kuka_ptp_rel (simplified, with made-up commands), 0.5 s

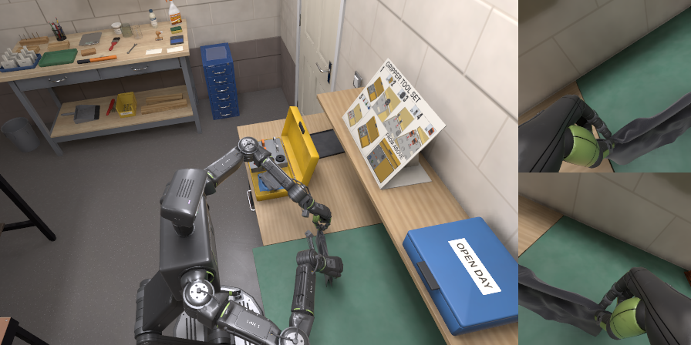R joints 80 38 -86 108 46 -73 88, 536 -93 116, 3 22 -98, 99 -16 0, 0, tips 16 40 123, 16 56 124, 7 44 65, -10 42 58, -22 41 53. L joints 96 38 -107 99 63 -47 72, 562 94 119, -3 -22 -98, -99 13 0, 0, tips 16 -40 123, 16 -55 124, 7 -44 65, -10 -43 58, -21 -41 52. Torso joints 395. Base. Camera 207 -699 1397, 8 68 -73, 98 -18 -6

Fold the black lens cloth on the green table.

R: PTP_REL {A1 -2.90, A2 0.90, A3 -1.24, A4 4.22, A5 -4.26, A6 -0.85, A7 3.92}
L: PTP_REL {A1 -2.51, A2 2.19, A3 -0.49, A4 5.00, A5 -6.35, A6 -0.47, A7 5.14}
